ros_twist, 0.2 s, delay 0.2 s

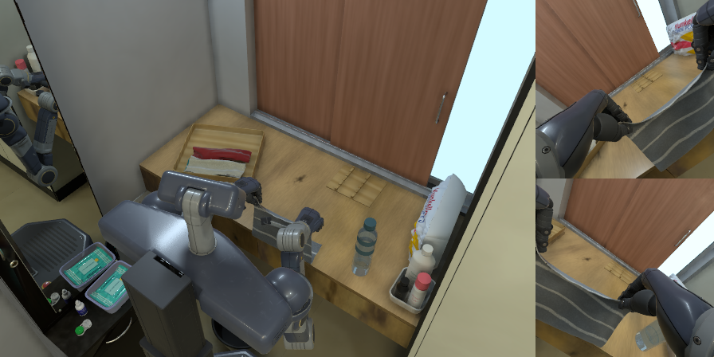R 446 -34 987, 33 15 -93, 93 10 34, 0, tips 13 44 125, 19 53 126, 4 53 126, -12 47 122, -28 49 109. L 444 163 983, 32 -14 -94, -94 11 -33, 0, tips 14 -38 125, 19 -50 125, 3 -49 126, -13 -47 121, -27 -49 109. Base. Camera -413 -544 2235, 55 43 -72, 60 -80 -1

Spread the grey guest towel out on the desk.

right_twist: {linear: {x: 0.049, y: 0.001, z: -0.042}, angular: {x: -0.02, y: 0.09, z: 0.00}}
right_gripper: {position: 0.000}
right_thumb: {thumb_x: 0.000, thumb_y: 0.000, thumb_z: 0.000}
right_index: {index_x: 0.000, index_y: 0.000, index_z: 0.000}
right_middle: {middle_x: 0.000, middle_y: 0.000, middle_z: 0.000}
right_ring: {ring_x: 0.000, ring_y: 0.000, ring_z: 0.000}
right_little: {little_x: 0.000, little_y: 0.000, little_z: 0.000}
left_twist: {linear: {x: 0.049, y: 0.002, z: -0.039}, angular: {x: 0.03, y: 0.09, z: 0.00}}
left_gripper: {position: 0.001}
left_thumb: {thumb_x: 0.000, thumb_y: 0.000, thumb_z: 0.000}
left_index: {index_x: 0.000, index_y: 0.000, index_z: 0.000}
left_middle: {middle_x: 0.000, middle_y: 0.000, middle_z: 0.000}
left_ring: {ring_x: 0.000, ring_y: 0.000, ring_z: 0.000}
left_little: {little_x: 0.000, little_y: 0.000, little_z: 0.000}
cmd_vel: {linear: {x: 0.000, y: 0.000}, angular: {z: 0.00}}
